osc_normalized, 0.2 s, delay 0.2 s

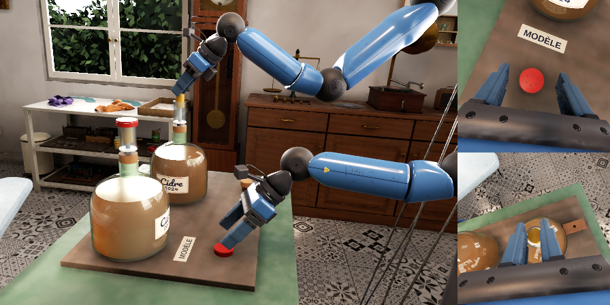R 757 -105 343, 63 -12 -77, -18 -98 0, 22. L 573 174 67, 64 11 -76, 17 -99 0, 71. Base. Camera 517 861 483, 9 -95 -31, -99 -11 5

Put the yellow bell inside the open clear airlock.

[0.001, 0.001, -0.023, 0.000, 0.000, 0.000, 0.26, 0.000, 0.000, 0.000, 0.000, 0.000, 0.000, -0.52, 0.000, 0.000, 0.000]
